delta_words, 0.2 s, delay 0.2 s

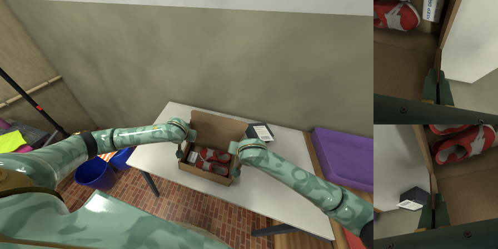R 236 513 319, 20 81 56, -95 1 32, 2. L 4 509 400, 20 81 56, -94 0 34, 2. Base. Camera 700, 0 74 68, 100 0 0

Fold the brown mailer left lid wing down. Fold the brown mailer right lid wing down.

R left 12 down 26 near 23 tipaway 15 cw 2 tipright 5 close 2 L left 4 down 25 near 24 tipaway 14 ccw 2 tipright 6 close 2 B500500500
